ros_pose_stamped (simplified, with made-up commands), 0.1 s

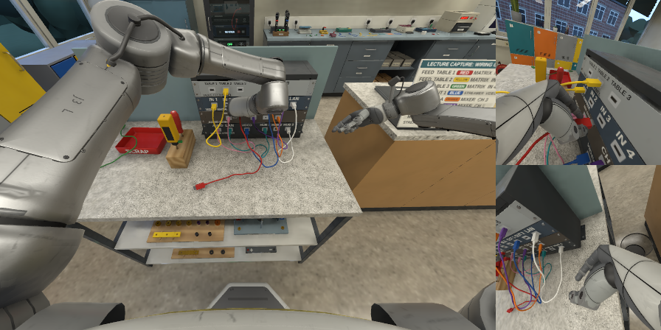R 660 -349 1027, -33 84 -43, 81 2 -59, 12, tips 15 31 134, 17 71 135, 7 47 80, -11 43 71. L 757 34 1055, 74 2 -67, 3 -100 0, 7, tips 15 -31 135, 18 -61 136, 7 -48 67, -11 -46 60. Base. Head 0 48. Camera 136 -3 1410, 67 0 -75, 0 -100 0
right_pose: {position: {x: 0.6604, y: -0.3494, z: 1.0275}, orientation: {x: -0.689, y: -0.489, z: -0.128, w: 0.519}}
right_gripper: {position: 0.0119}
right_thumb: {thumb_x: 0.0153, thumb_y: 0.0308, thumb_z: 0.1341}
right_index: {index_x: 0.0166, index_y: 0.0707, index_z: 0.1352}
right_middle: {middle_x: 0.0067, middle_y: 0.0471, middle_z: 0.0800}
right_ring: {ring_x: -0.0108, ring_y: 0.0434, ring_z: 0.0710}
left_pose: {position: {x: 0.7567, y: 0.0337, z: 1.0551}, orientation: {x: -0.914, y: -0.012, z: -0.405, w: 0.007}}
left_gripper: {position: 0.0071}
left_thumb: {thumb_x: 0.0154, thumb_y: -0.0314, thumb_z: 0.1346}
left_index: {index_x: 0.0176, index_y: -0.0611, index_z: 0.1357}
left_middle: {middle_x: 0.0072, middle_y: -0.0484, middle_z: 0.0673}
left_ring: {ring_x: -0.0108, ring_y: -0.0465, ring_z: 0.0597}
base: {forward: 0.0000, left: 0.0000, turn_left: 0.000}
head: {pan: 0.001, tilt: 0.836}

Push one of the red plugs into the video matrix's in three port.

right_pose: {position: {x: 0.6607, y: -0.3495, z: 1.0274}, orientation: {x: -0.690, y: -0.489, z: -0.128, w: 0.518}}
right_gripper: {position: 0.0118}
right_thumb: {thumb_x: 0.0148, thumb_y: 0.0307, thumb_z: 0.1339}
right_index: {index_x: 0.0160, index_y: 0.0705, index_z: 0.1352}
right_middle: {middle_x: 0.0063, middle_y: 0.0466, middle_z: 0.0798}
right_ring: {ring_x: -0.0108, ring_y: 0.0434, ring_z: 0.0703}
left_pose: {position: {x: 0.7568, y: 0.0335, z: 1.0555}, orientation: {x: -0.914, y: -0.011, z: -0.406, w: 0.006}}
left_gripper: {position: 0.0000}
left_thumb: {thumb_x: 0.0184, thumb_y: -0.0485, thumb_z: 0.1306}
left_index: {index_x: 0.0203, index_y: -0.0449, index_z: 0.1295}
left_middle: {middle_x: 0.0071, middle_y: -0.0485, middle_z: 0.0673}
base: {forward: 0.0001, left: 0.0001, turn_left: 0.000}
head: {pan: 0.001, tilt: 0.833}
